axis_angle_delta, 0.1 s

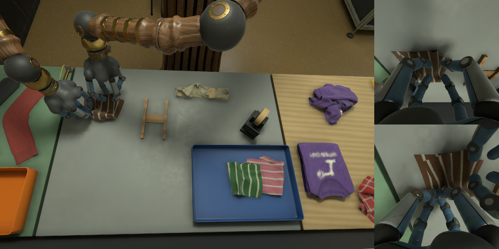R 467 -479 28, 2 23 -97, 76 63 17, 5, tips 0 -11 179, 11 -3 177, -1 14 181, -12 1 180. L 396 -380 58, 29 -1 -96, -66 72 -21, 40, tips 0 30 179, 30 0 179, 0 -30 179, -30 0 179. Base. Camera 824 -112 800, -37 7 -93, 1 100 7

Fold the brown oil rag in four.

right position: 0.0 0.0 0.0; gripper: 0.0; thumb: 0.0 2.5 -1.7; index: -3.1 0.3 -2.2; middle: 0.0 -3.9 -3.0; ring: 3.7 -0.1 -2.7
left position: -0.4 -0.1 -0.7; rotation: 0.17 -0.96 0.24 2.1; gripper: 4.0; thumb: 0.0 0.0 0.0; index: 0.0 0.0 0.0; middle: 0.0 0.0 0.0; ring: 0.0 0.0 0.0
base: 0.0 0.0 0.0
